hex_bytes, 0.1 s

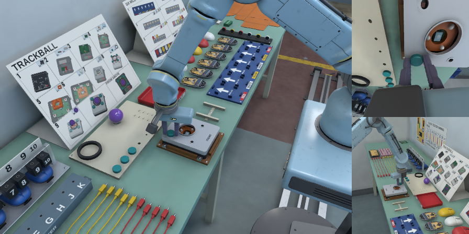R -27 623 671, 0 100 0, 98 0 -19, 24. Camera 680, 0 65 76, 100 0 0

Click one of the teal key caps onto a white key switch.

8007FF8007F7801802855
